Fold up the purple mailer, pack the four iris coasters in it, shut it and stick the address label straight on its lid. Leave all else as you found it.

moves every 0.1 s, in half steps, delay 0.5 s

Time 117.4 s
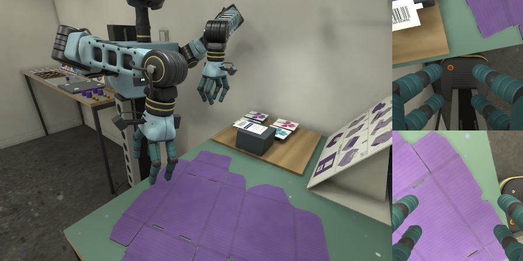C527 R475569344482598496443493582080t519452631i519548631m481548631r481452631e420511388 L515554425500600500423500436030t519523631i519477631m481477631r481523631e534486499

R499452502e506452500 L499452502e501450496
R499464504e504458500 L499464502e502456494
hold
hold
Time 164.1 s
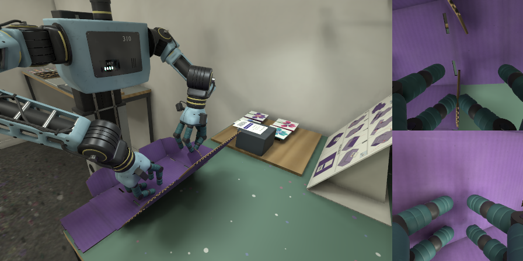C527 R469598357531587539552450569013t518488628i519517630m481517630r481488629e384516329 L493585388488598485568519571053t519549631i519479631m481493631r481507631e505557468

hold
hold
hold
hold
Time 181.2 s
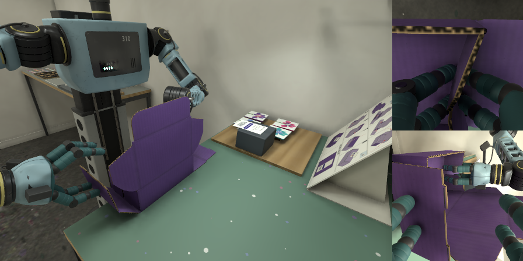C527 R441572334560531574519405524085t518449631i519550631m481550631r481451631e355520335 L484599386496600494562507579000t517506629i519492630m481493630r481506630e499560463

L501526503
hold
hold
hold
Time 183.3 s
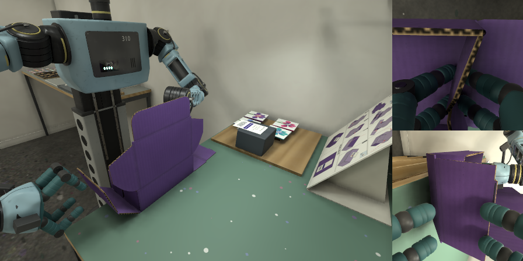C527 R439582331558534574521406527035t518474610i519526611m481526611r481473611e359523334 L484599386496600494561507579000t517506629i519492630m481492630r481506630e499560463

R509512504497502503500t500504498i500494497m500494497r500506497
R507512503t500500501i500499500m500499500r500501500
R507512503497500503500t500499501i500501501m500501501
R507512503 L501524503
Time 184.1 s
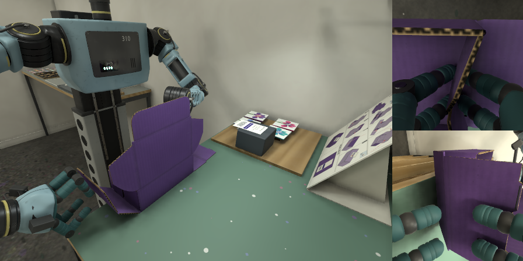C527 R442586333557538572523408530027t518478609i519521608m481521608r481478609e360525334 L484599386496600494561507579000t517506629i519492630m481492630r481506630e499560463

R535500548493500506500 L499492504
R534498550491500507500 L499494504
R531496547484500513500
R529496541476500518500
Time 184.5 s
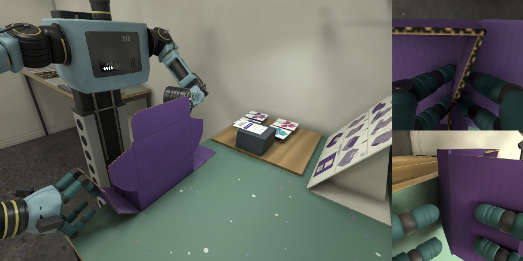C527 R444588335557541572525409532029t519477609i519522609m481523609r481477609e361525334 L484599386496600495561507579000t517506629i519492630m481492630r481506630e499560463

R527494536466500526500i500501500
R524494533460500530500 L499500502
R523496530455500534500
R521500528451500537500
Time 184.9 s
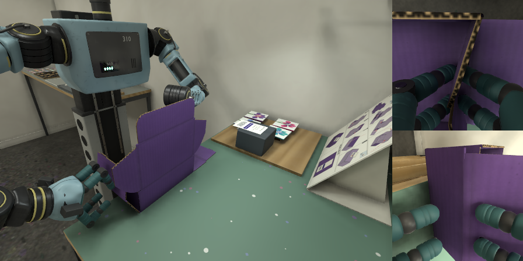C527 R450589342555547570529412537029t519477609i519523609m481523609r481477609e360524334 L484598386496600494561507579000t518506630i519492630m481493630r481507630e499560463

R517506524448500540500
R513512516445500541500
R507518509445500541500m500502502
R505520504445502541500e575488484
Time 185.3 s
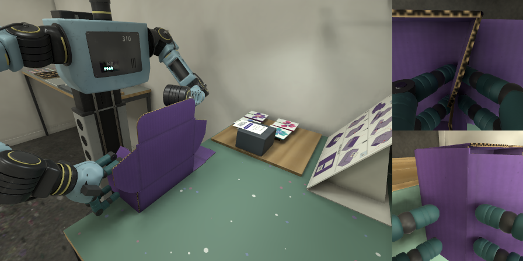C527 R454588347545568558542427553029t518477609i519523609m481522608r481477609e361521333 L484598386496600495561507579000t518506630i519492630m481493630r481507630e499559463

R502526501448502540500e580490486
R500528500451502537500e583490490
R498532499458500531500
R498536499466500526500m500500501
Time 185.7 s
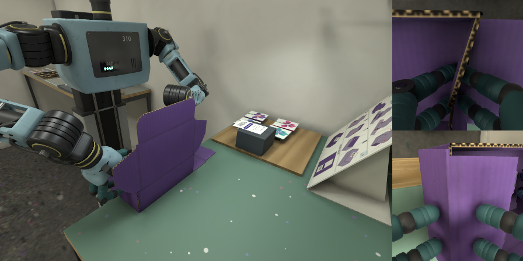C527 R456590350527590535555456571030t518477609i519523609m481523608r481477609e367519331 L484598386496600494561507579000t518506630i519492630m481493630r481507630e499559463

R496534499i500499501
R496532499490500509500m500499500
R497522501
hold
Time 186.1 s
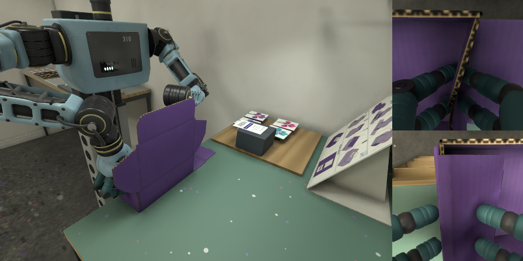C527 R456595349508599509561488578030t518477609i519524609m481524610r481477609e380517329 L484598386496600494561507579000t518506630i519492630m481493630r481507630e499560463

hold
Rm500499499r500500499
hold
Ri500499500m500498499
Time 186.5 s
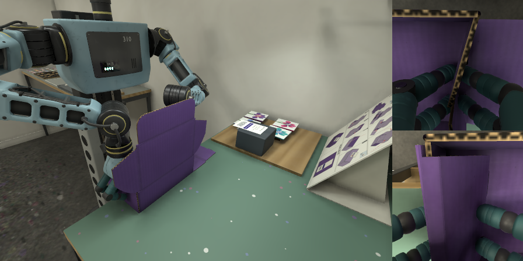C527 R455600349501600500562499579030t518477609i519523609m481524610r481477609e386518329 L484598386496600494561507579000t518506630i519492630m481493630r481507630e499560463

R498502499t500504498i500493497m500493497r500507497
R496502499t500509495i500487492m500487493r500513493
R495504496t500512492i500482488m500483489r500518489
R497504497t500509494i500486491m500487492r500515491
R496504499t500507495i500490494m500491494r500512493
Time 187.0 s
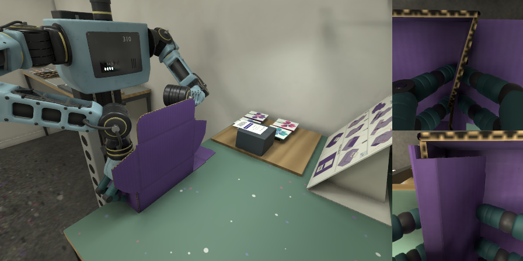C527 R455600349500600500562500579030t519477609i519523609m481523609r481477609e386518329 L484598386496600494561507579000t518506630i519492630m481493630r481507630e499560463

R496506499i500493496m500493497 Lt501489495m500517492r500481490
R496506500i500496498m500496498r500508495
R496508499m500497499
R496512499
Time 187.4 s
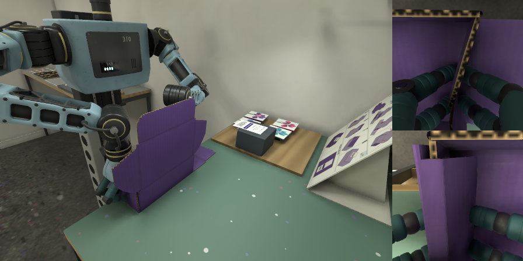C527 R454601348500600500562500578015t519483607i519514605m481514605r481484606e385519329 L484598386496600494561507579000t518506630i519492630m481493630r481507630e499560463

R496516499r500506497
R496520499
R496522500
R496526500t500503496i500496498m500496498r500506497
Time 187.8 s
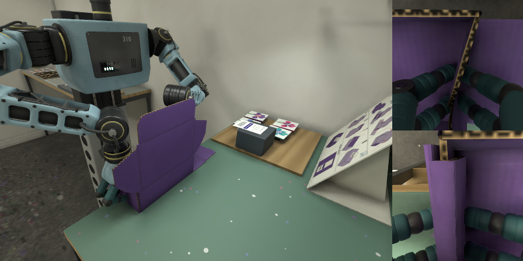C527 R454602347501600500562500578010t519485606i519511604m481512604r481487604e385519329 L484598386496600494561507579000t518506630i519492630m481492630r481506630e499560463

R500500500500500500500
R498494499
hold
hold
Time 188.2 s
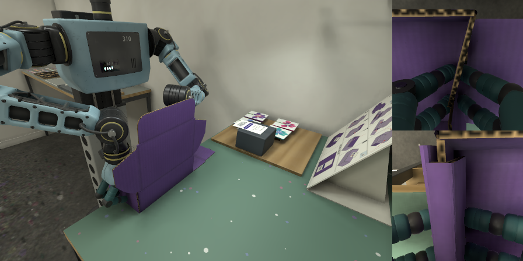C527 R454603347501600500562500578009t519485606i519511602m481512603r481487603e385519329 L483598386496600494561507579000t518506630i519492631m481492631r481506630e499560463

hold
Rt500508495i500491496m500491496r500511495
R499498504499498502500
R498502506t500507496
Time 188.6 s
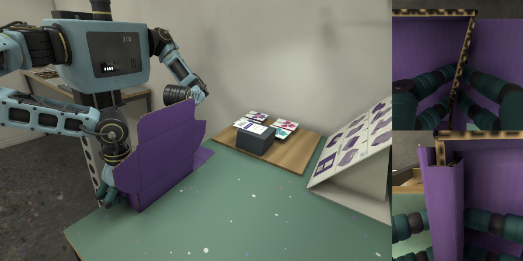C527 R454603347501600500562500578009t519486606i519511603m481511603r481487604e384520329 L484598386496600494561507579000t518506630i519492631m481492631r481506630e499560463

R495504507501498503500t500506496i500492496m500492496r500511494
R497506507501498503500t500506497i500492495
R497508507
R498510506i500491494
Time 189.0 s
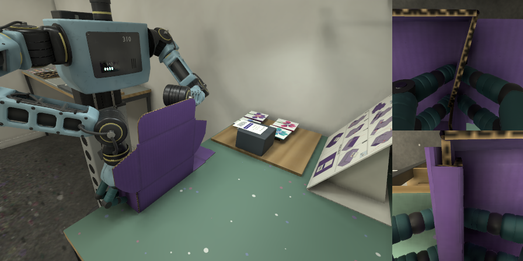C527 R454603347501600500562500578004t519488606i519508603m481509603r481489604e384519329 L484598386496600494561507579000t518506630i519492631m481492631r481506630e499560463

R498514506 Lt500489495i501517491m501518491r501481490
R498516506
R498518506
R498522506t500506496i500492496r500510495
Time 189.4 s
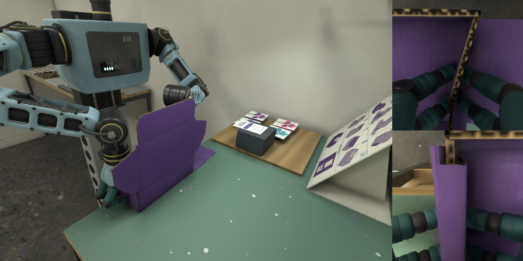C527 R453603347500600500562500579004t519489606i519508604m481509604r481489604e385520329 L484598386496600494561507579000t518506630i519492631m481492631r481506630e499560463

R498524506
R499500502500500500500
R499498504
hold
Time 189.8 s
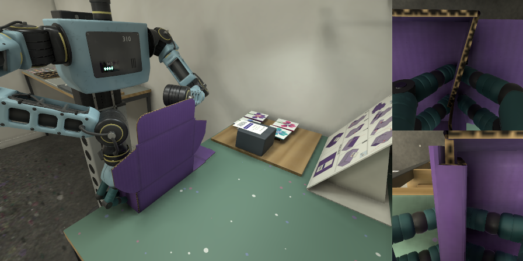C527 R453603347500600500562500579003t519489606i519508603m481508603r481489604e385520329 L483598386496600494561507579000t518506630i519492631m481492631r481506630e499560463

hold
hold
hold
R496504505501498503500
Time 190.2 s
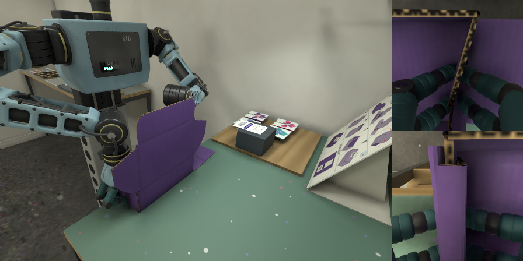C527 R453603347500600500562500579003t519489606i519508604m481509604r481489604e384520329 L483598386496600494562507579000t518506630i519492630m481492631r481506630e499560463

R493504506500496504500t500504497i500495497m500495497r500508496
R493506506t500502499i500497499m500497499r500505498
R494508504t500501499i500498499m500499500r500504499
R494510504t500500499i500499500m500500501r500503500
R494514504t500499500i500500501m500501501r500502500
R496516505i500500501r500501501
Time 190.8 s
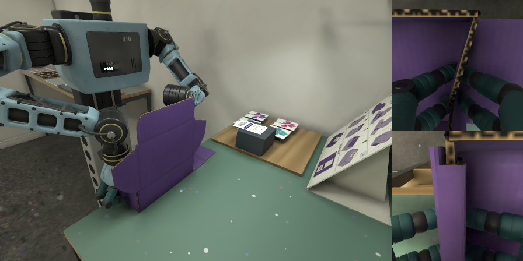C527 R453603347500600500562500579004t519489606i519509605m481509604r481489605e384520329 L483598386496600494562507579000t518506630i519492630m481492631r481506630e499560463

R497514503t500499501i500500501m500501501 Li501517492m501518491r501481490
R499512502r500501500
R499512502t500499501m500501501r500501500
R499512502i500501501m500501501r500500501
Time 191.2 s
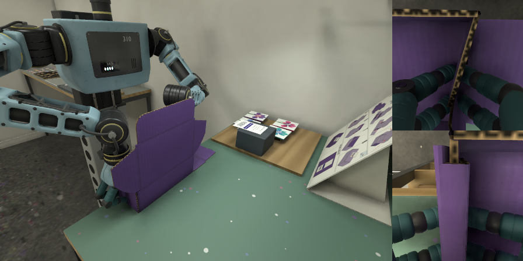C527 R453604347499600500561501579006t519488606i519510605m481510605r481488606e385520329 L484598386496600494562507579000t518506630i519492631m481492631r481506630e499560463

R497512501 Li501517491m501518491r501481489
Li501517491m501518491r501481489
R497512501 Li501518491m501518491r501481489
Li501518491m501518491r501481489
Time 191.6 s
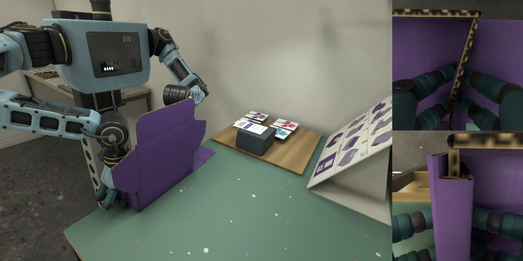C527 R453605348499600500561501579007t519487607i519511606m481511606r481488606e385521329 L483598386496600494562507579000t518506630i519492631m481492631r481506630e499560463

Rm500502502 Li501517491m501518491r501481489
Li501517491m501518491r501481489
Li501517491m501518491r501481489
Rt500502498i500498499m500498499r500505497 Lt500494497i501509496m501509496r501490495
Rt500506496i500493496m500493496r500510494 Lt500501500i500500501m500499500r500500501
R498514499t500508494i500489492m500490493r500513490 Lt500502500i500498500m500498500r500502500
Lt500504500i500496500m500496500r500504500
Lt501509500i500491499m500492499r500510499
R497512501t500505496i500491493 Lt501511501m500492500r500511500
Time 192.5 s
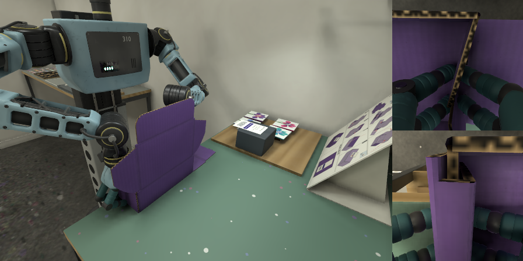C527 R453605348499600500561500579008t519486608i519511606m481511606r481487607e385521329 L484598386496600494561507579000t518506630i519492631m481492631r481506630e499560463

Lt501511501i500494500r500511500
Lt501508500r500508500
Rt500505497 L498500499t500501500r500505500
L495498496499500504500t500499500i500501500m500501500r500502500
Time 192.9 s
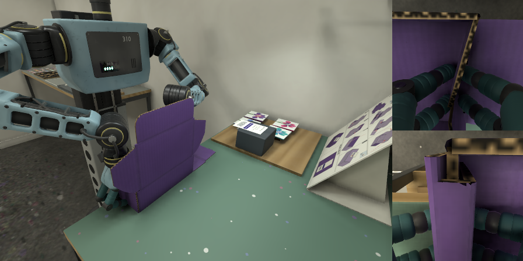C527 R453605348499600500561501579004t519489606i519509605m481509605r481489607e385521329 L483598386496600494561507579004t517509630i519489631m481489631r481509631e499560463

L494496493496500505500t500494499i500507498m500507498r500491498
L494494493493500506500t500489497i500515494m500515494r500482495
L496490494491500507500t500487495i500520492m500520492r500477492
L494486493488500508500t500491497i500512495m500512495r500486495
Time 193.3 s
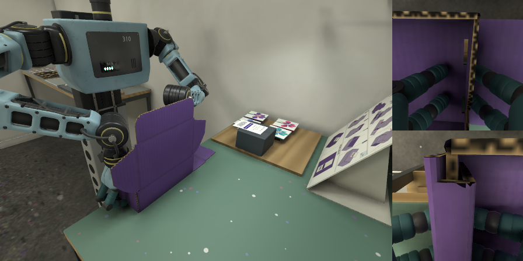C527 R453605348499600500561501579004t519489606i519509605m481509605r481489607e385521329 L484598386496600494561507579023t519522631i519482631m481482631r481521631e499560463

L491484490487500510500t500497500i500504500m500504500r500496500
L487486484487500510500t500500501i500498502m500500501r500500501
L483488478491500507500t500501501i500496502m500498501r500502501
L481492477494500504500t500501501i500495502m500496502r500502501
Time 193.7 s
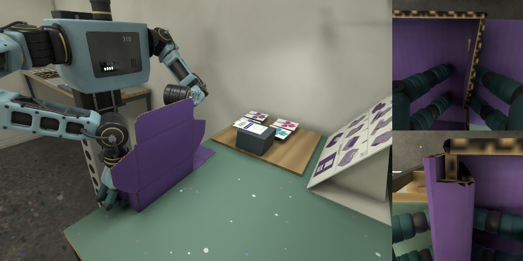C527 R453605348499600500561501579004t519489606i519509605m481509605r481489607e385521329 L483597385494599492561510578008t519515629i519491628m481491628r481514629e499560463

L484494481t500502501m500495502r500502501
L486498486t500500501m500497502r500500501
L491498490i500498501m500498501
Lt500499500r500499500
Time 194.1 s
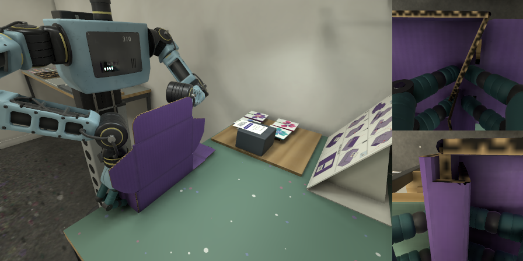C527 R453605348500600500561500579004t519489606i519509605m481509605r481489607e385521329 L481595383488598485560519577003t519513630i519494628m481494628r481513630e498561464

hold
L500500500i500499501m500499501
Li500499501
hold
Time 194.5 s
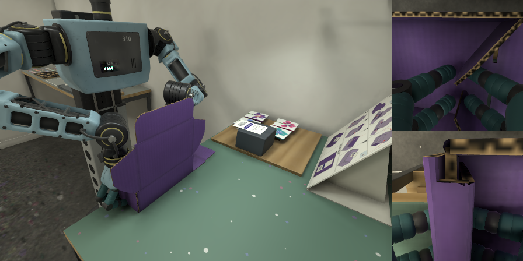C527 R453605348499600500561501579004t519489606i519509605m481509605r481489607e385521329 L478594380487598484560521577009t519515631i519490630m481490630r481516631e497560462

Lt500501500i500499500m500499500r500501500
Lt500507502i500492502m500492502r500507502
Lt500519504i500475505m500475505r500522504
Lt500538503i500462504m500460504r500537504
Lt500536501i500456500m500459500r500542499
Lt500528498i500464496m500468496r500532496
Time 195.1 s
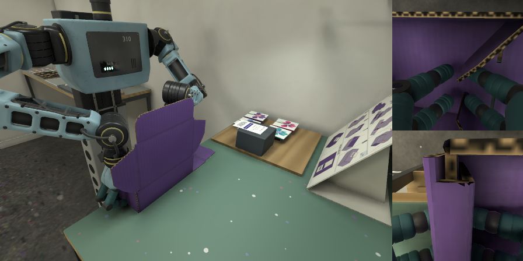C527 R453605348499600500561501579004t519489606i519509605m481509605r481489607e385521329 L478594380487598484560521577011t519515631i519488631m481488631r481516631e497560461

Lt500518496m500478495r500520495
hold
hold
hold
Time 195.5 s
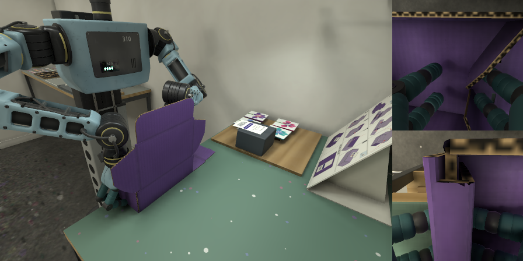C527 R453605348499600500561501579004t519489606i519509605m481509605r481489607e385521329 L478594379487598484560521577062t519541636i519463636m481463636r481540636e497560461

hold
R499506502t500504497r500510492 L501476503t500498500i500502500m500502500r500498500
R499498502t500502499i500496498m500496498r500505497 L504450506t500488500i500511500m500512500r500488500
R499490504t500499500i500501500m500501500r500499500 L503430508
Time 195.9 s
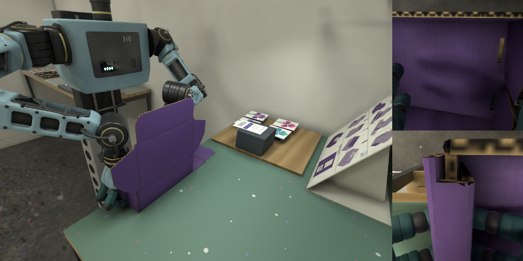C527 R453605348499600500561501579004t519489606i519509605m481509605r481489607e385521329 L478594379487598484560521577112t519565632i519435632m481436632r481565631e497560461

R499480502t500497500i500503500m500503500r500497500 L506424511t500490499i500510499m500511499r500489499e523472490
R499470502t500496499i500504499m500504499r500496499 L511426517494500504500t500499500i500501500m500499500r500499500e540464507
R499460504t500488502i500513502m500514502r500488501 L519430529487500510500t500495502i500510503m500510503r500488503e554462532
R500450504t500477512i500526514m500526514r500475513 L533436547477500519500t500480501i500530500m500530500r500469500e553480572
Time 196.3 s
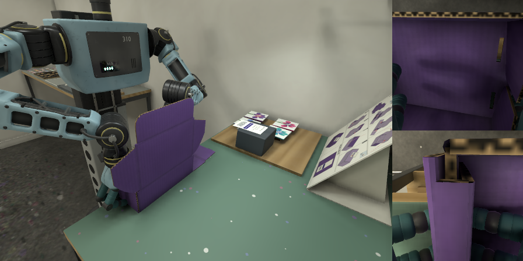C527 R453605348499600500561501579004t519489606i519509606m481509605r481489607e385521329 L478591380487598484560521577110t519563632i519437632m481437632r481563631e498560461

R501442503t500472522i500534525m500534525r500468524 L546442563466502527500t500472499i500541497m500542496r500459497
R501436503t500462521i500541522m500541522r500460521 L553448572459502533500t500501498i500496497m500496497r500504498
R499452502t500467513i500531514m500531514r500470513 L540464557469500524500i500483498m500482498
R499470502
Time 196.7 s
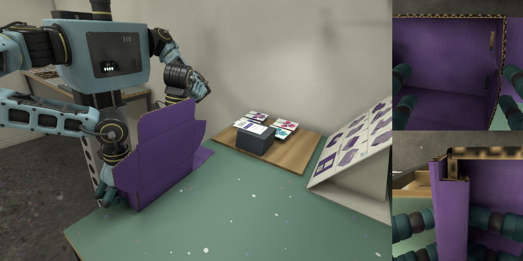C527 R452601347499600500561501579014t519484607i519514606m481514606r481484607e384519329 L480579382486597481560524577093t519554632i519446632m481445632r481554632e503555462

Ri500511500m500511500r500489500 L508494512493500506500
Rr500494500
Ri500504499
Rm500502500
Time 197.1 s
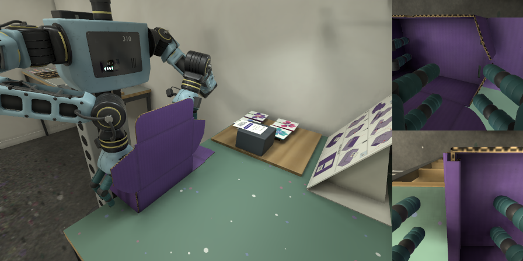C527 R453592348499600500561501579095t519443631i519555631m481555631r481445631e382516329 L487570391471588463554547569065t519543632i519462632m481462632r481538632e509556480

hold
R499490502 L504494512494500504500
R500476500499502497500 L514486525488500508500
R500460500 L526492553479500515500
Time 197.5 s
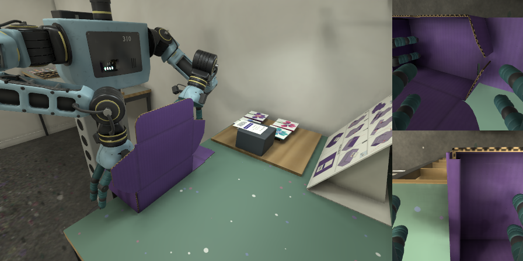C527 R453591347499600500561501579112t519434631i519565631m481565631r481434631e382516329 L488569392469586460553551568083t519550631i519451631m481450631r481550631e509556483

R499446502 L537504586470500523500
R508438514503502497500 L541522610466500527500
R519434529509500495500 L538538622463500529500
R534448545512500492500 L529556619464500527500e424496657
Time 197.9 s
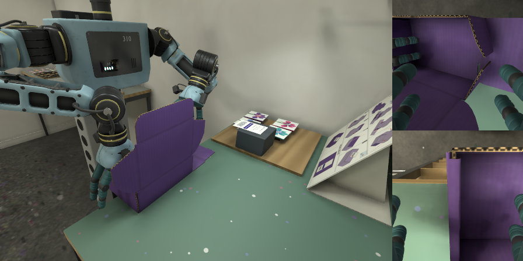C527 R453589347499600500561501579112t519434631i519566631m481566631r481434631e381515329 L489569394467585458552553567083t519550631i519450631m481450631r481550631e509557485

R545470561513500490500 L518568608467500524500e416496628
R552488570516500487500 L509580587473500520500
R558500576518500486500 L503586568479500515500
R561508580518500486500e556508505 L496584543484500513500
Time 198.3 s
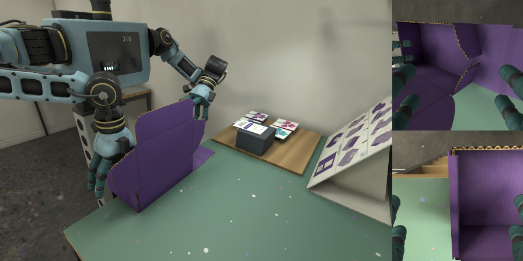C527 R454580349501600501562498579112t519434631i519566631m481566631r481434631e380513329 L495571409456570444543572555084t519550631i519450631m481450631r481550631e503558510

R563516585518500488500 L491578522489500511500
R563522585516500487500 L486562503493500506500
R562526582516500487500 L483542489
R553528572516500487500 L480522479
